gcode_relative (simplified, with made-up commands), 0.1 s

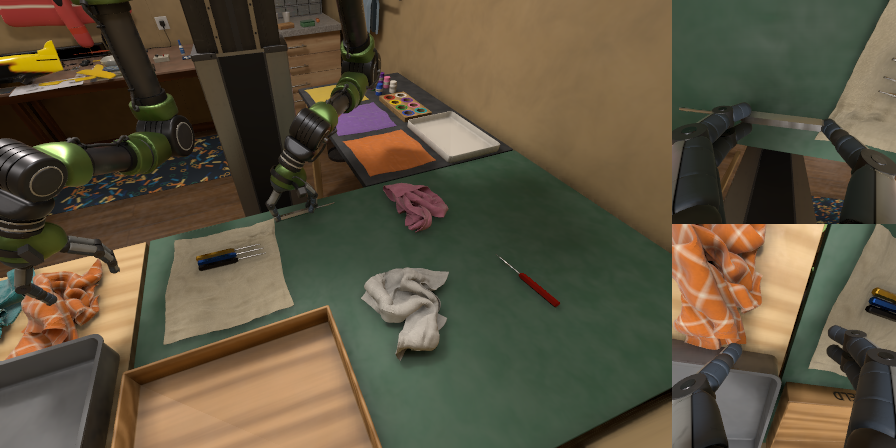R 398 -378 132, -3 8 -100, -41 91 8, 95, tips 0 -56 146, 12 55 147, -12 55 146. L 219 55 44, 0 0 -100, 21 -98 0, 76, tips 0 50 145, 12 -44 147, -12 -43 147. Base. Camera 857 31 600, -70 15 -70, 25 97 -4

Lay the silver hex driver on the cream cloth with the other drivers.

T1 G91 G1 X0.0 Y0.0 Z0.0 A0.0 B0.0 C0.0 S94.8
T2 G91 G1 X0.0 Y0.0 Z0.0 A0.0 B0.0 C0.0 S61.4
